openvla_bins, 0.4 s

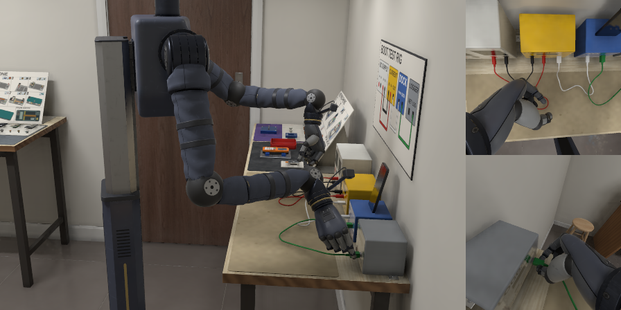R 311 256 1314, 47 86 22, -4 27 -96, 2, tips 14 35 123, 16 58 125, 7 45 63, -10 43 56, -22 41 51. L 238 25 1682, -59 74 -32, -62 -67 -40, 11, tips 15 -28 125, 15 -65 126, 7 -43 74, -10 -40 66, -22 -39 59. Base. Camera 685, 1 -95 -30

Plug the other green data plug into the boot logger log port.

134 127 128 128 128 128 1 128 128 128 128 127 127 128 128 128 128 128 128 128 128 128 128 128 128 128 128 128 28 128 128 128 128 128 128 128 128 128 128 128 128 128 128 128 128 128 128
